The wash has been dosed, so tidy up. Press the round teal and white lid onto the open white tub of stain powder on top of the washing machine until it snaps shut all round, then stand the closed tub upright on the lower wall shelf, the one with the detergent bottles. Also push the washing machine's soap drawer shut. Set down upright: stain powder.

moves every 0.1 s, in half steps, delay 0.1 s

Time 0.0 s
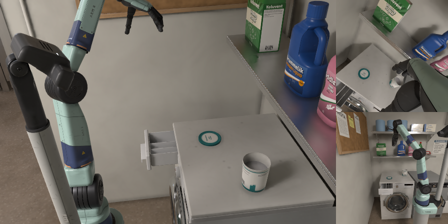C533 R474591528501600502598498520096t515488623i521606624m504606625r487607622l472604602e416612465

hold
Rt500499499i500502499
Rt500492497i500509496m500505498r500503499
Rt498485492i500518489m500512493r500509495l499505497
Rt500480487i500521485m500520486r500516490l499511492
Rt500483487i500515488m500515488r500517488l498518484
Rt499490491i500510491m500510492l499514487
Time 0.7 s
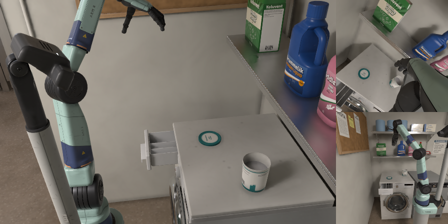C533 R474591529501600502598499520096t514474616i521620616m504618619r487615617l471609599e416612465

Rt500496495m500506495r500507494
Rr500506495l499504495
Rt501501500i500498501m500501500r500502498l500501499
R504512502500500498500t501508507i500488509m500492506r500494504l502495505
R510534503500500496500i500497502m500499501r500494505l501497504
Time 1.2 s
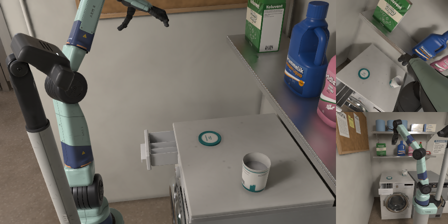C533 R474591529501600502598499520096t515464607i521630607m504629609r487630606l470623586e416612465

R520564507500500492500t500511507i500494503m500497501r500494505l501496504
R530594510503500490500t500502501i500496503m500495504r500496504l501497503
R535618514503500486500i500497503m500495504r500496503l501497503
R539636516503500484500t500498499m500496504
R539644518503498482500t500500501i500498502m500497502l500499501
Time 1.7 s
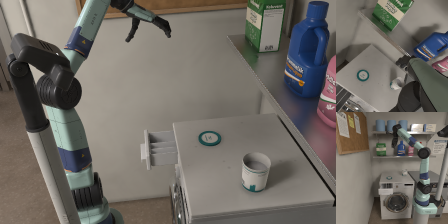C533 R478603530505600502598494520096t515473614i521620615m504622615r487621613l472617592e415610451

R539648518503498482500
R541648516503498482500t500501501
R541648516503500484500t500502501
R543646516503500484500t500509504i500494503m500496502
R543646516503500484500t500501501i500500499m500500501
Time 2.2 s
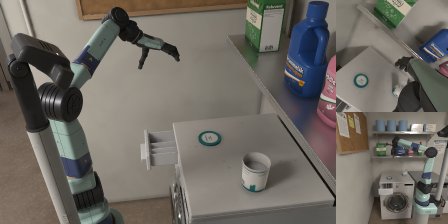C533 R486630533516599504597483520096t515474615i521618617m504619617r487620614l472616593e420610436

R543648514503500484500i500501499m500501500
R543648514503500484500
R543648514503500484500t500498499
R543648514503500484500
R545648516503498484500
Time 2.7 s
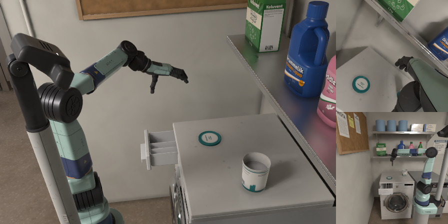C533 R494655536525597505595474519096t515475616i521618616m504619618r487620614l472616593e419610436

R549648517503498486500
R557644519
R567638522e469516637
R577630526500500502500e478528653
R588622531500500508500e498538660
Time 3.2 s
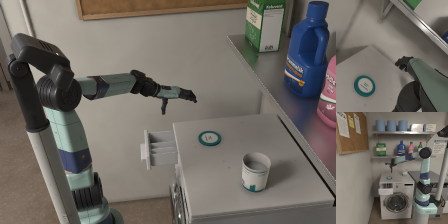C533 R505685540534594507592466520096t515475616i521618616m504619618r487620614l472616593e415610453

R600612533499502514500e530544652
R612604536497502518500e567548634
R614596538497500520500
R610588538497500522500
R596574533497500520500
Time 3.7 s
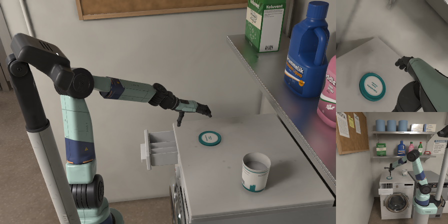C533 R522706546526596505594474520096t515475616i521618616m504619618r487620614l472616593e420618480

R579558526499500518500
R555538519499500512500
R532522510
hold
hold
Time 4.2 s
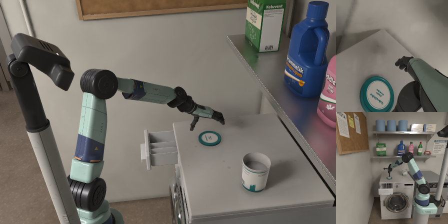C533 R536717551515599503597484520096t515475616i521618616m504619618r487620614l472616593e436624489

hold
hold
R506516500498500506500t500502501i500497502m500497502r500497502l500497503
R512534499497500512500t500504501i500500501m500499500
R520554497497500518500t500510504i500497502m500497501r500497502
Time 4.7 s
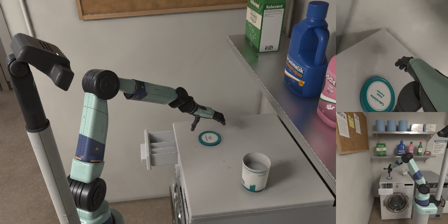C533 R536719551514599503597485520096t515476616i521617617m504618619r487618615l472615594e437625489

R522562495497500520500t500502501m500499501
R518564495497500518500t500503501i500497501m500498501
R512560497t500495498i500500501m500499501
R506552498t500499500i500500501
R502546500500500504500t500505502i500497501m500498501
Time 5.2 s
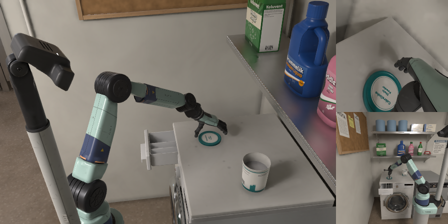C533 R539730550504600501598496521096t515480618i521616619m504616620r487616616l472613596e446629491

R502532500t500499500i500499500m500501500
Ri500501499m500501500
R500508500
hold
hold
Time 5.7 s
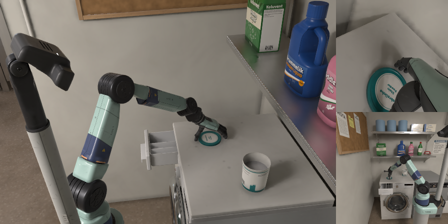C533 R540735551502600501598498521096t515478618i521615618m504616620r487616616l472613596e449631493

Rt500505503i500496503m500494503r500495503l500495504
hold
Ri500495503m500495503
Rt500507504i500493504m500494503r500496503l500492505
Ri500494503m500494503r500496503
Rt500507503i500494503m500493503r500495502
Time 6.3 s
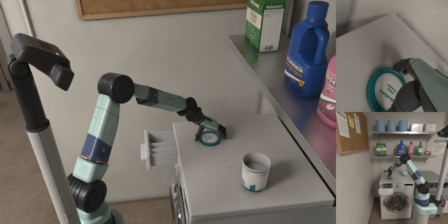C533 R540734551502600501598497521096t515481620i521610622m504612623r488611619l472607601e448631493

Rt500505502i500499500m500493502r500494501l500499501
Rm500492501r500494500
Rr500494500
Rr500495500l501496502
Rt500506502i500498501m500501500r500499500l500499500
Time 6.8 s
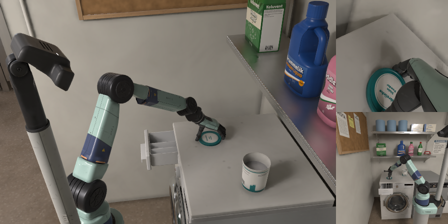C533 R540734551503600501598497521096t515483621i521607624m504607624r488602621l472601604e448631493

Rt500511503i500496501m500500501r500501500
Rt500515505i500494502m500499501
Rt500515504i500493502m500497500r500499501
Rm500497500r500497501
Rt500513504
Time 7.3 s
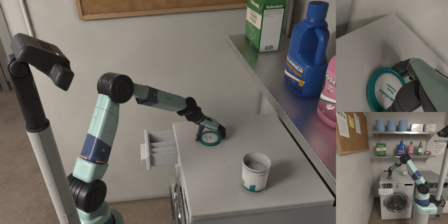C533 R540734551503600501598497521096t515485622i521607624m504608624r487603621l473597606e448631493

Rr500498500
hold
hold
Rt499501500i500499500m500498501r500499500l500502499
Rr500498501
hold
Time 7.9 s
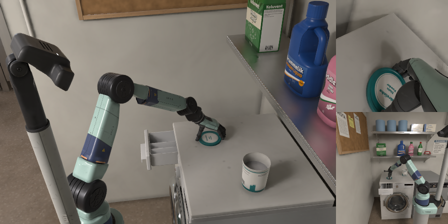C533 R540734551502600501598497521096t515484622i521607624m504608624r487602621l473597606e448631493

Ri500498501m500499501r501498501
hold
Rt500502501r501498500
hold
hold
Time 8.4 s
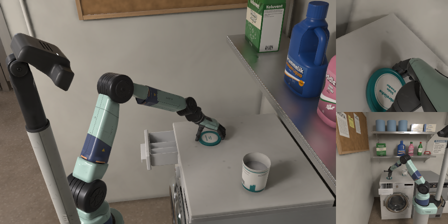C533 R540734551503600501598497520096t515483621i521607624m504607624r488602622l473597606e448631493

hold
R500488498
R500466494
R507444482500502500500r499500500
R516426467500506500500t500502501r499501500
R527414445500510500500r498501500
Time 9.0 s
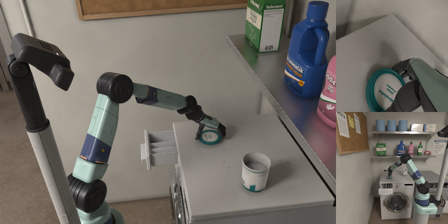C533 R540731550503600501598497520096t515482621i521606624m504607625r488601622l473597606e448629491

R534404430500514500500
R538394418500516500500r500499500
R543390410500516500500
R543388408500516502500
R545390406498516502500e495472438
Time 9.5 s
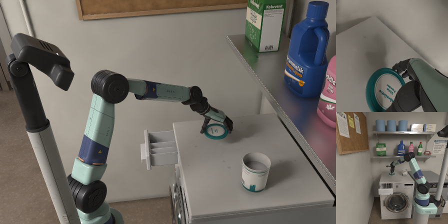C533 R545715539503600501599497513096t515482621i521606624m504607625r486602622l473598606e446623481

R545398400498518500500
R550406394500518500500
R554424385500516500500
R559442377500516500500
R561464371500514500500
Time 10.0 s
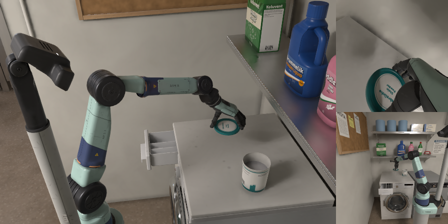C533 R555694519503600500600497501096t515482621i521606624m504607625r487602622l473598606e445618470

R561480367498514500500
R563492365500514500500
R563496365500514500500
R561500371500512500500
R554500381500512500500
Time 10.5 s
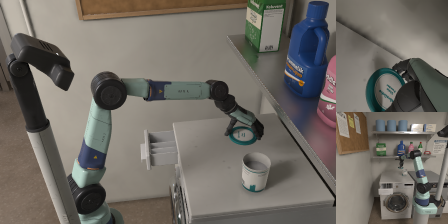C533 R566689497502600500600498493096t515482621i521606624m504607625r487602622l473598606e449618464

R545500402
R534500426500508498500
R523500453
hold
hold
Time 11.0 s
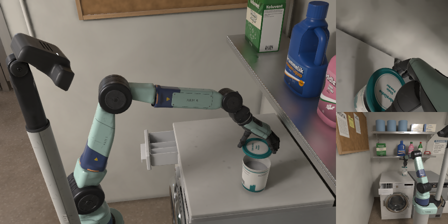C533 R576690477503600500599497486096t515482621i521606624m504607625r487602622l473598606e454619461

hold
hold
hold
R498516500
R498534500498500502500
R496554500
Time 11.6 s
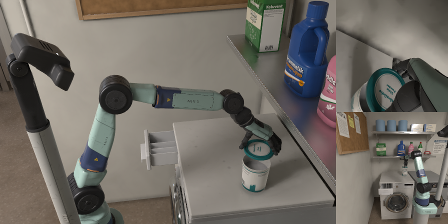C533 R576690475503600500599497486096t515482621i521606624m504607625r487602622l473598606e454619461

R496562500
R498558500498500500500
R498548500
R500540500
R498534500
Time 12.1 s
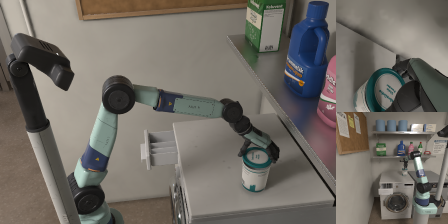C533 R576700475502600498599497486096t515482621i521606624m504607625r487602622l473598606e456620463

hold
R500512500
hold
hold
hold
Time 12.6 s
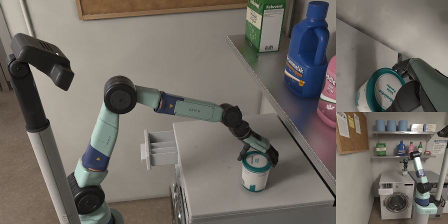C533 R576704475503600498599497486096t515482621i521607624m504607625r487602622l473598606e457621463

R500506500t500505502i500501500m500495501r501495500l499495502
R500510500e504500494
R500516500t500506502i500499500m500501500r501501500l499502499
R500518502t500515505i500495502m500499500r500502500l499509496
R498520502t501525506i500491502m500496500
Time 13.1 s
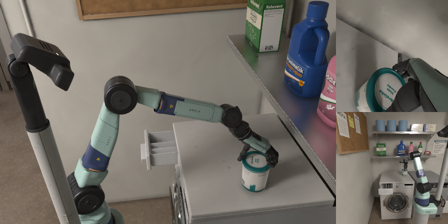C533 R576704475503600498599497486096t515482621i521607624m504606625r487600621l473591609e458621463

R498522500t501531507i500488504m500493501r500498501
R500524500t502530506r500497501
R500524498i499487504r500496501
Rt503528506i499486504
R500520498t502529506
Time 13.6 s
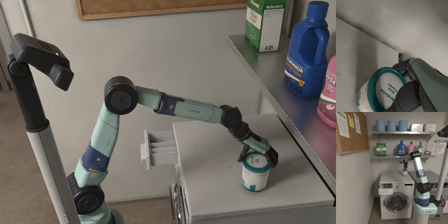C533 R576705475503600499599497486096t513484621i521608623m503607625r487602622l472599605e458621463

R500512500
R500502500
hold
R500502500
hold
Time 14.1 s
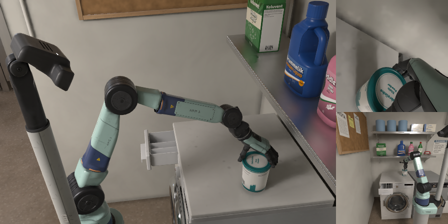C533 R576705475502600499599498486096t514484622i521607624m503606625r487602622l472599605e458621463

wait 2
R500506500t501514504i500493502m500496501r500498500
R500508498t500499500i500499500m500499500r500499500l500500501
R498510498504502496500t500498499i500502499m500502499r500502500l500502499
R496508496508506492500t500496498i500504498m500504498r500505500l500503498
R492508492519510489500t500494495i500509494m500511493r500512496l500512492
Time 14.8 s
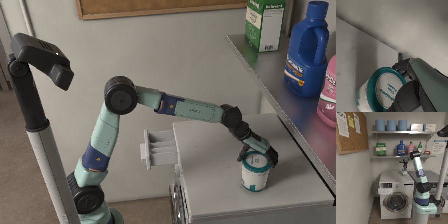C533 R576705475502600499599497486096t514482621i521608623m503607625r487602621l472599605e458621463

R491506489525514485500t501486490i500517486m501513490r501519490l499520484
R487508485533518482500t502488491i500513490r501515490
R485510485537522478500t503493495m501509494
R483510485541524476500m500505497r500505496
R483512485543524474500
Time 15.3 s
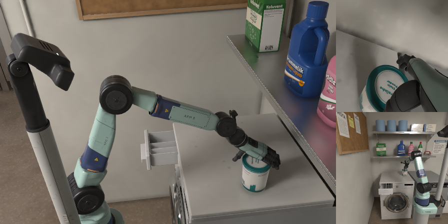C533 R575707474510599512597492478096t515469611i521624611m504621615r488621612l471619590e454619460

R483510485543524474500r500503498
R483512485543524474500t498501499
R483512485543524474500
R483514485543524474500
R485514485543524474500
